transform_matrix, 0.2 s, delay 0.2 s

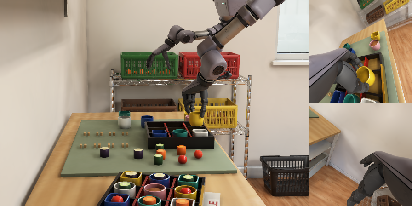R 340 -379 190, 0 0 -100, 100 0 0, 96, tips 15 -12 123, 26 105 124, 5 106 125, -16 106 122, -40 102 103. L 265 470 118, 1 1 -100, -52 85 0, 47, tips 15 -14 125, 23 -77 125, 5 -76 125, -12 -43 56, -28 -40 50. Base. Camera 535 2062 478, -7 -98 -20, -100 7 0
right matrix: 0.000 1.000 0.000 0.340 1.000 0.000 0.001 -0.379 0.001 0.000 -1.000 0.190; gripper: 0.096; thumb: 0.015 -0.012 0.123; index: 0.026 0.105 0.124; middle: 0.005 0.106 0.125; ring: -0.016 0.106 0.122; little: -0.040 0.102 0.103
left matrix: -0.855 -0.519 0.007 0.265 -0.519 0.855 0.005 0.470 -0.009 0.001 -1.000 0.118; gripper: 0.047; thumb: 0.015 -0.014 0.125; index: 0.023 -0.077 0.125; middle: 0.005 -0.076 0.125; ring: -0.012 -0.043 0.056; little: -0.028 -0.040 0.050
base: 0.000 0.000 0.000

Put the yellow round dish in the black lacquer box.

right matrix: 0.000 1.000 0.000 0.340 1.000 0.000 0.000 -0.380 0.000 0.000 -1.000 0.190
left matrix: -0.862 -0.508 0.000 0.262 -0.508 0.862 0.007 0.474 -0.004 0.006 -1.000 0.110; gripper: 0.033; thumb: 0.016 -0.026 0.123; index: 0.023 -0.071 0.125; middle: 0.005 -0.070 0.124; little: -0.027 -0.040 0.051
